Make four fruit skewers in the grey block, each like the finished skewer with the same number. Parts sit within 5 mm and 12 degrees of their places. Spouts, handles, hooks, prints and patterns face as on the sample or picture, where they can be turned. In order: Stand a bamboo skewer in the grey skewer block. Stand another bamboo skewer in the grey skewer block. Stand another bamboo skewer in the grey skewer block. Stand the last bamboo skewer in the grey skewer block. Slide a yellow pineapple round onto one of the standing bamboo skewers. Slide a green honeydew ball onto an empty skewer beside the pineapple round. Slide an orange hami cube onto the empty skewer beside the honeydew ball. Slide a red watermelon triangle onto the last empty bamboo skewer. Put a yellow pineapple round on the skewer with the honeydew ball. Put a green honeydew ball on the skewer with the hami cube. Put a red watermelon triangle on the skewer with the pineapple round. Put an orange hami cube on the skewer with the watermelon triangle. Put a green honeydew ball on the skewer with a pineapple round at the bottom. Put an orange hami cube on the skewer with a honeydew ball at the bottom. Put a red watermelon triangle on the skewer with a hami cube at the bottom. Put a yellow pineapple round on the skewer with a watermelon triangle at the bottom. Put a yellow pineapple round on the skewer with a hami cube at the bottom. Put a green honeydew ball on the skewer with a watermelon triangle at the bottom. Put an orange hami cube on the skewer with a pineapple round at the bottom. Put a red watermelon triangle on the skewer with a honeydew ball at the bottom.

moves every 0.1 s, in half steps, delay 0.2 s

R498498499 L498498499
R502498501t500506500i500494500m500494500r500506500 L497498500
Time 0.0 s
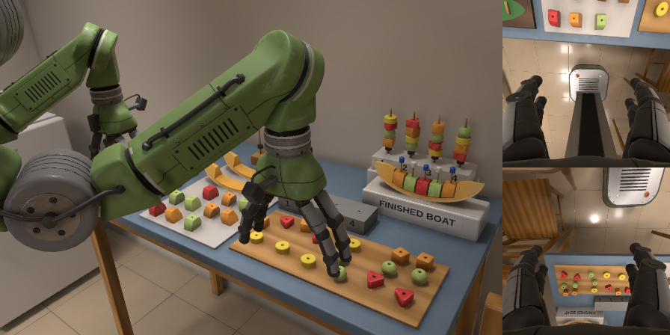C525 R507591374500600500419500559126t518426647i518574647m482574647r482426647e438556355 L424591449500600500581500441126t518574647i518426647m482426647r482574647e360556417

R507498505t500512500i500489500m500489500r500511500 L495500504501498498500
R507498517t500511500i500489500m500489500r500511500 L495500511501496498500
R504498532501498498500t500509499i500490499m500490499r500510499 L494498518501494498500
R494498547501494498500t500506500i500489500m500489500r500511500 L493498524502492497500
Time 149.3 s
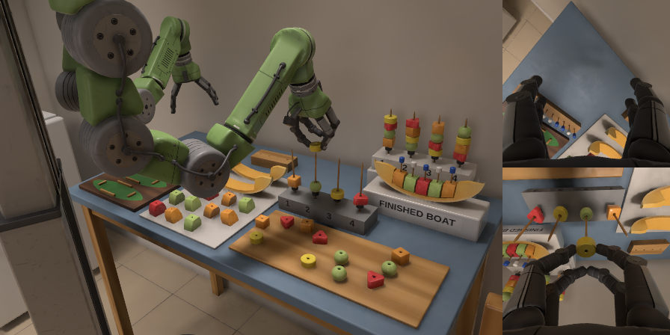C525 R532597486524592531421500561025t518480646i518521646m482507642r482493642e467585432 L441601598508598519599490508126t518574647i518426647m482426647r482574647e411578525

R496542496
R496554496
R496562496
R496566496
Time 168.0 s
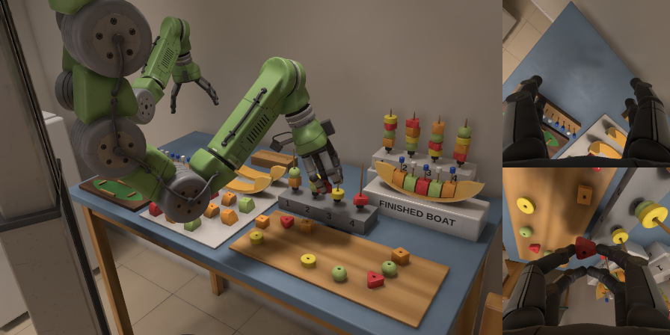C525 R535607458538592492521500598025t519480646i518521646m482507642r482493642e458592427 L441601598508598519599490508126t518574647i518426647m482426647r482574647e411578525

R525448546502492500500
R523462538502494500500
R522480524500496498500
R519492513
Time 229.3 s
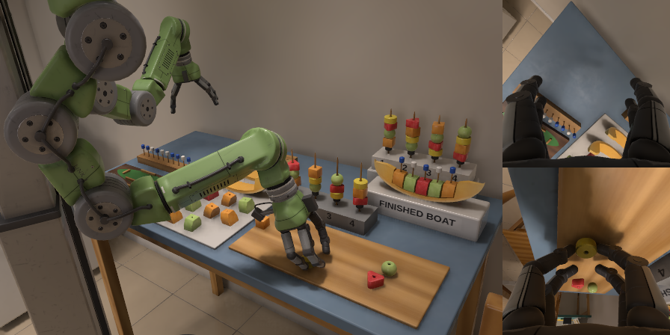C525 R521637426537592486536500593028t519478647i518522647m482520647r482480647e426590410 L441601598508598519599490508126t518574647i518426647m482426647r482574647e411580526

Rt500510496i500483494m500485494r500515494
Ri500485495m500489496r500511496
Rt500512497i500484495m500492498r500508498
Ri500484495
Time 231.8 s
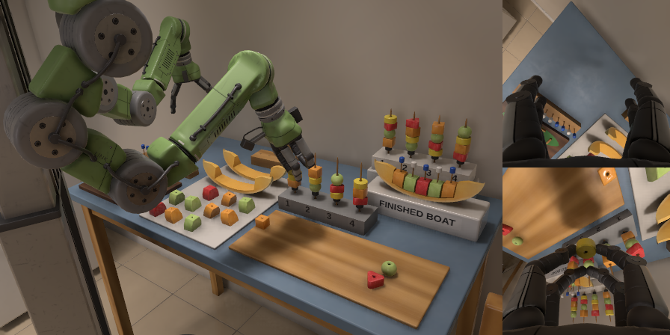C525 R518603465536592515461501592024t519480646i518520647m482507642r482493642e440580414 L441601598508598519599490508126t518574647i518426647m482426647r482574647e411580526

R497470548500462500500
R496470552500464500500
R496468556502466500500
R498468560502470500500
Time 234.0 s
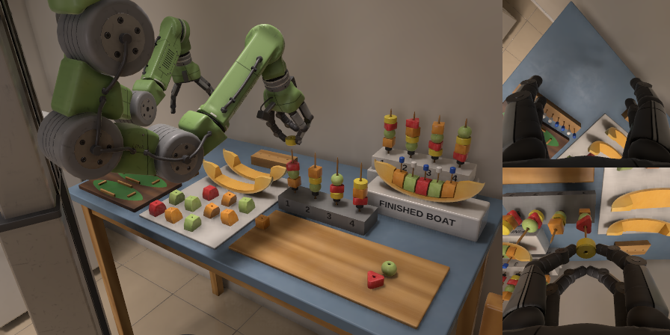C525 R518595494524592531421500561024t519480646i518520647m482507642r482493642e455574428 L441601598508598519599490508126t518574647i518426647m482426647r482574647e411580526

R498526496
R498526496
R500536498
R500544498
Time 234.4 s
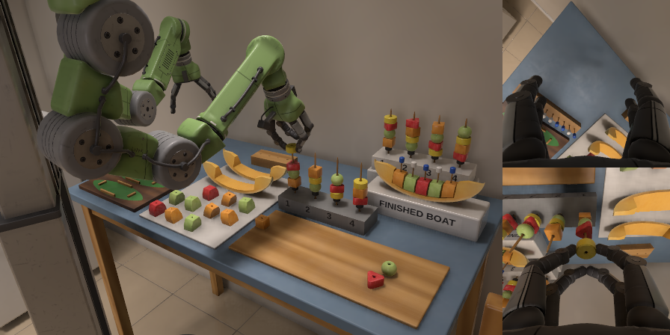C525 R518601494524592531421500561024t519480646i518520646m482507642r482493642e454577427 L441601598508598519599490508126t518574647i518426647m482426647r482574647e411580526

R500538498
R498526498t500508497i500487496m500498499r500502499
R498512496t500503499i500496499m500499500r500501500
R498502496t500499500i500501500m500501500r500499500
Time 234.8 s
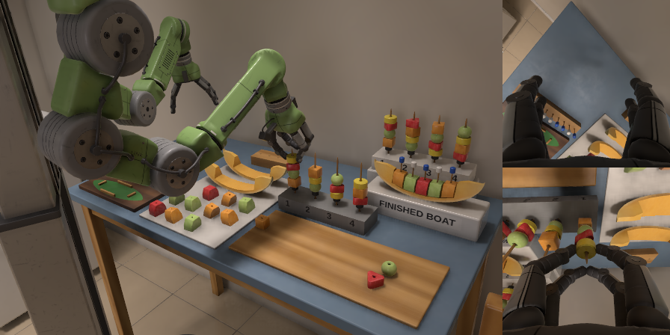C525 R518607495524592531421500561024t519480646i518520646m482507642r482493642e453580426 L441601598508598519599490508126t518574647i518426647m482426647r482574647e411580526

Rt500499500i500501500
Rt500498500i500501500m500502500r500498500
Rt500498500i500502500m500503500r500497500
Rt500495500i500505500m500508501r500492501
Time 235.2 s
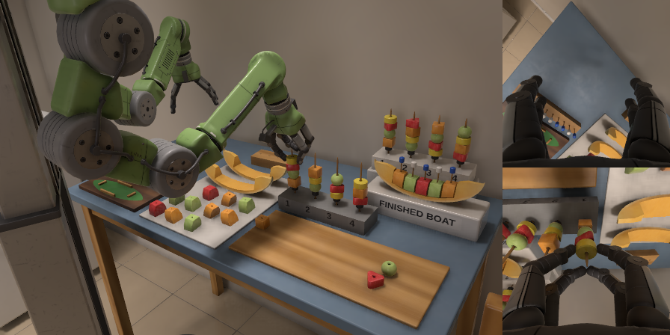C525 R518608494524592530421500561029t519478646i518523647m482508642r482492642e453581426 L441601598508598519599490508126t518574647i518426647m482426647r482574647e411580526

Rt500495501m500513503r500487503
Rt500497500i500502499m500513503r500487503
Rt500500501m500510503r500490503
R500496498t500501500i500499500m500506502r500494502
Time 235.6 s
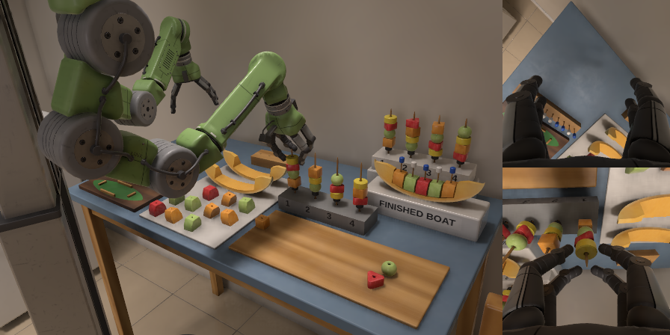C525 R518608494524592531421500561038t519473647i518527647m482517644r482483644e453581426 L441601598508598519599490508126t518574647i518426647m482426647r482574647e411580526

R500488498m500504501
R498478498r500498500
R500466496
R503460492
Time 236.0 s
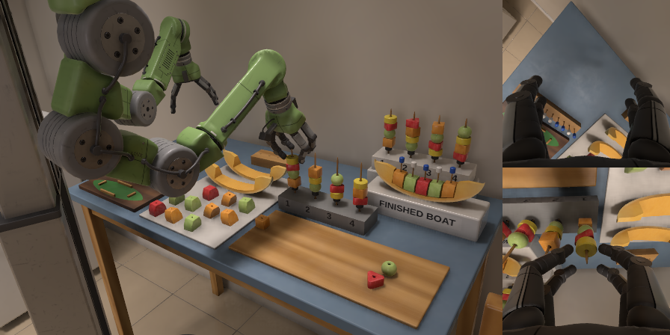C525 R519607494524592531421500561036t519474647i518526647m482525647r482475647e453580426 L441601598508598519599490508126t518574647i518426647m482426647r482574647e411580526

R511460481
R523464463t500498500i500502500m500502500r500498500
R536470444
R545480427r500498500
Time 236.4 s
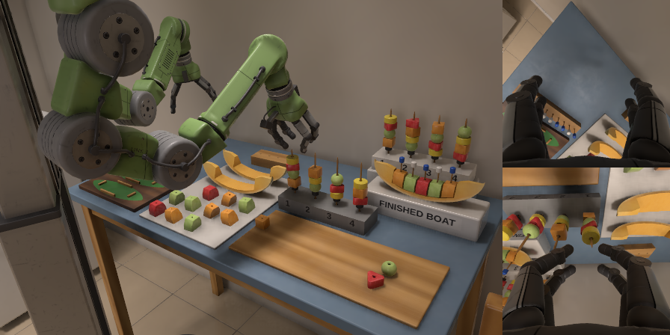C525 R520598492524592531421500561036t519474647i518526647m482526647r482474646e455577427 L441601598508598519599490508126t518574647i518426647m482426647r482574647e411580526

R550490413
R552498407500502498500
R553510405500510498500
R549518405500520500500
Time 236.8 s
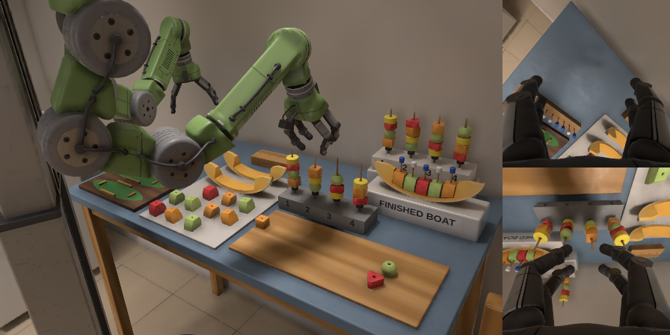C525 R531595475524592531421500561040t519472647i518528647m482528647r482472646e457575424 L441601598508598519599490508126t518574647i518426647m482426647r482574647e411580526

R542524409498528500500
R538530412498534500500
R534536414498538500500
R532542414498538498500e491514487 Le500502500
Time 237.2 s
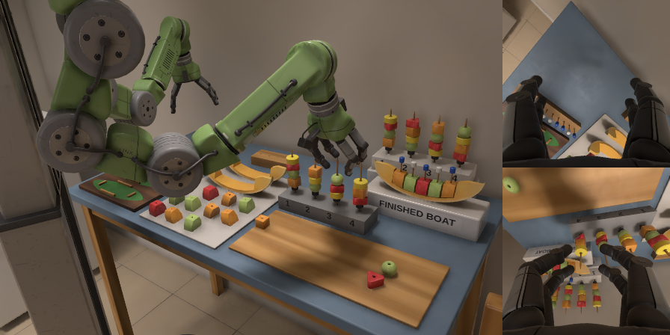C525 R541599455528592527432499573040t519472647i518528647m482528647r482472646e458577420 L441601598508598519599490508126t518574647i518426647m482426647r482574647e411580526

R530548412498538498500
R528552414500538500500
R528556416500534500500
R525556424498528500500
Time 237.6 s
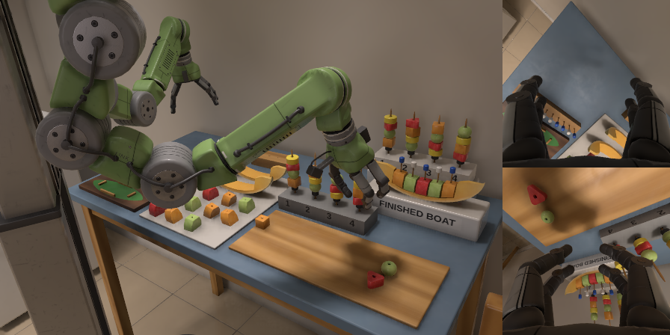C525 R549609436535592518455499589040t519472647i518528647m482528647r482472646e456580417 L441601598508598519599490508126t518574647i518426647m482426647r482574647e411580526

R523550435498518498500
R517542451498510498500
R512534467
R509524481500502500500
